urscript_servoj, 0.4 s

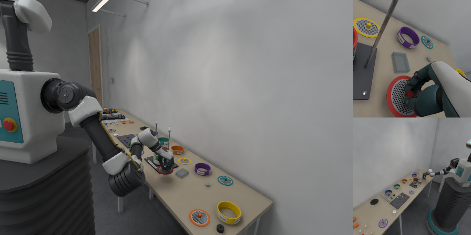R joints -18 39 118 -1 -93 87, 312 -464 81, 0 0 -100, 30 -95 0, 5, tips 15 36 124, 25 56 125, 7 56 125, -9 40 58, -21 40 53. Torso joints 405. Base. Camera -530 -608 609, 96 11 -26, 14 -99 7
servoj([-0.3156, 0.6806, 2.0630, -0.0138, -1.6207, 1.5257])
rq_move(240)
set_thumb([0.015, 0.036, 0.124])
set_index([0.025, 0.056, 0.125])
set_middle([0.007, 0.056, 0.125])
set_ring([-0.009, 0.040, 0.058])
set_little([-0.021, 0.040, 0.053])
set_torso([0.405])
set_base([0.000, 0.000, 0.0000])

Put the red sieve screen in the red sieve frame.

servoj([-0.0342, 0.3852, 2.0979, -0.2045, -1.7593, 1.0705])
rq_move(255)
set_thumb([0.017, 0.048, 0.120])
set_index([0.023, 0.050, 0.123])
set_middle([0.006, 0.050, 0.122])
set_ring([-0.010, 0.042, 0.056])
set_little([-0.021, 0.041, 0.051])
